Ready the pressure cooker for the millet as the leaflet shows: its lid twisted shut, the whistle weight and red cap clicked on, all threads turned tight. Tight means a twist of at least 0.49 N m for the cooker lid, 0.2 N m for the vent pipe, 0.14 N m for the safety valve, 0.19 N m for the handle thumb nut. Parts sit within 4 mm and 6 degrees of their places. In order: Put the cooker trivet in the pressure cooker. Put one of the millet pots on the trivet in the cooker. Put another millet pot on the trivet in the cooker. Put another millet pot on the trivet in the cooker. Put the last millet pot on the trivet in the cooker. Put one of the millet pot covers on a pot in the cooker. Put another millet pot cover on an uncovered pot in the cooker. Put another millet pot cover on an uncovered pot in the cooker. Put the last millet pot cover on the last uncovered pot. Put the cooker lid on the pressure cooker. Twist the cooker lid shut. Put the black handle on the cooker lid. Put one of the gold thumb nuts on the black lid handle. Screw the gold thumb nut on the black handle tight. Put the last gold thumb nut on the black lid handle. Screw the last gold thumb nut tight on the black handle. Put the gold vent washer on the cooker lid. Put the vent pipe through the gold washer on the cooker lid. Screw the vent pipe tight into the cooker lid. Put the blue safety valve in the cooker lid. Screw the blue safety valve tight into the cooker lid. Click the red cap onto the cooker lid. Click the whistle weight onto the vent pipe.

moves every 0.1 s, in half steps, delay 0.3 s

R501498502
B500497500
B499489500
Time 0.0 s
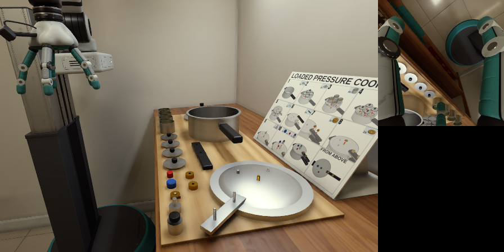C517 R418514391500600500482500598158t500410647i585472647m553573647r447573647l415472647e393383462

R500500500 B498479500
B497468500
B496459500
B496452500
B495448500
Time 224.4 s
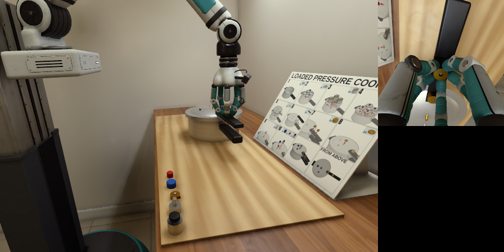C517 R532545431500600500433500574021t500482646i516494646m511514646r489515647l482495646e458412435

R499496498500608500500
R499496498500606500500
R499496498500606500500
R499496498500608500500
R499496498499608498500
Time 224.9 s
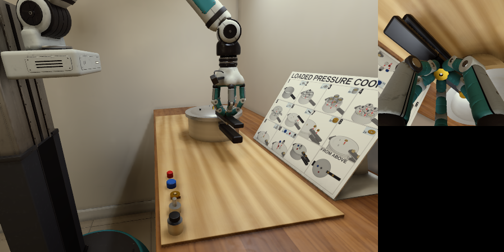C517 R531545431500600500516500599020t500483646i516495646m511514645r489515647l483495646e458412436

R499496498499608498500
R499496498502608499500m492494495r506488493l510501494
R499496498502606499500
R499496498500606500500
R499496498500608500500
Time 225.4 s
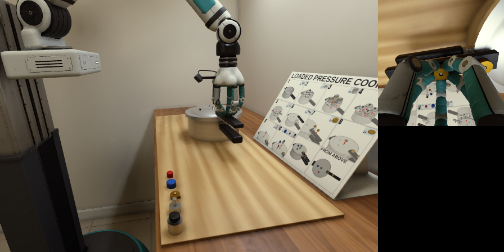C517 R531545432500600500595500532020t500483646i517495646m511514645r490515647l483495646e458412435

R498496496500608500500
R498496496500608500500
R498496496500606500500
R498496496500606500500
R498496496499608498500
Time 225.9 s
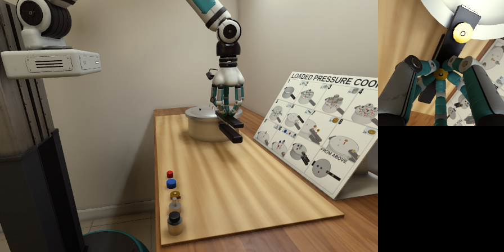C517 R532546432500600500585500447020t500482646i516495646m511514645r489514646l483494645e458412435

R498496496499608498500
R496496497500608500500
R496496497500608500500
R496496497500606500500
R497496499500606500500t500509495m493495496
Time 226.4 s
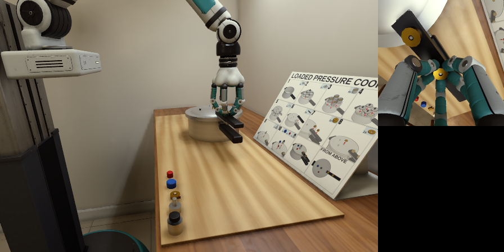C517 R532546432500600500502500400020t500482647i516494646m511514645r489514646l483494646e458412435

R497496499500608500500
R497496499500608500500
R497494499500604500500t500508496i492503496m494496497r506491495l509502496
R497494499500568500500t500503498i497501498m498498499r503496498l504501498
R497496499500522500500t500499500i501500500m501500500r500500499l499500500
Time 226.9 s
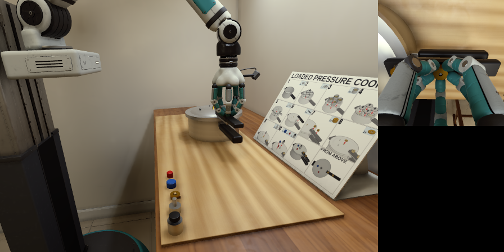C517 R532546431500600500418500443020t500482646i516495646m510514645r489514646l482494646e458412435

R497494499500486500500r500500499
R497494499500468500500t500499500i501500500m500501500r499500500
R499496498500440500500m500501500r500501500l499500500
R497498499500414500500t500498500i502499500m501502500r499502500l498499500
R497498499500398500500t500497500i503498500m502503500r498503500l496499500
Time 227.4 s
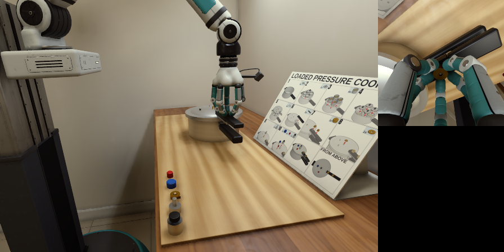C517 R532545431500600500404500471023t500480647i518494646m511515646r487516647l481493646e458412435

R497498499500394500500i503499500r498502500
R497498499500394500500t500498500r499502500l499500500
R497500499500396500500i502500500
R499498498500396500500t500499500m501501501
R499498498500394500500
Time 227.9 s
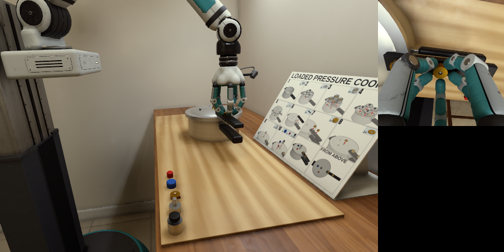C517 R532545431500600500457500410029t500477647i521493646m513518646r486518647l477492646e458412436

R497498499500394500500l499500501
R497498499500394500500
R498498501500394500500
R499498498500394500500
R497498499500396500500
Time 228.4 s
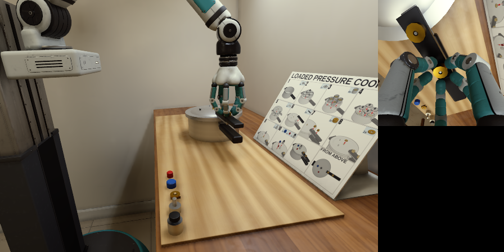C517 R532545431500600499550499413031t500476647i522493646m514519647r486519647l477493647e458411436

R497498499500396500500
R497498499500394500500
R499500498500394500500
R499500498500394500500
R498498501500394500500
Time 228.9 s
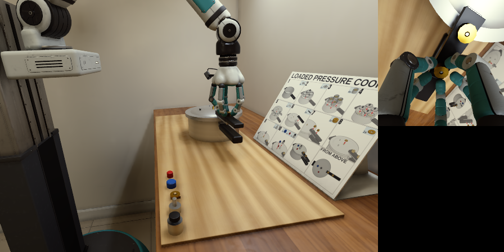C517 R532545431501600500600499492031t500476647i522493646m514519647r486519647l477492647e458411435

R498496501498394501500
R497498499498396501500
R497498499500396500500
R497498499500394500500
R499498498500394500500
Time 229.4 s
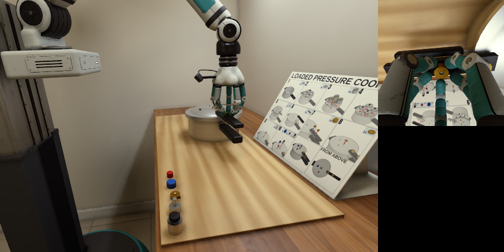C517 R532545431500600500563500578031t500476647i522493646m514519647r486519647l477492647e458412436

R497498499500394500500
R497498499500394500500
R497498499500396500500
R499498498500396500500
R499498498500396500500
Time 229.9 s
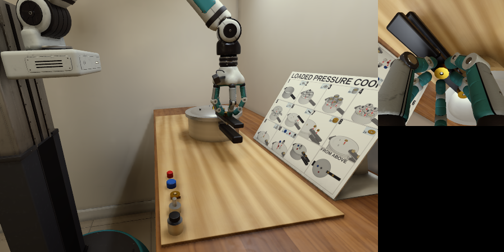C517 R532545431500600500471500596031t500476647i522493646m514519647r486519647l477492647e458412435

R497500499500416500500
R497502499500444500500t500501500m499499500r501499500l502501500
R498502501500468500500t500505500i496501501m497496500r503496500l505502500
R498498501500482500500r504496500l506502500
R497498499t500505500i495501500m497496500r504496500l506502499
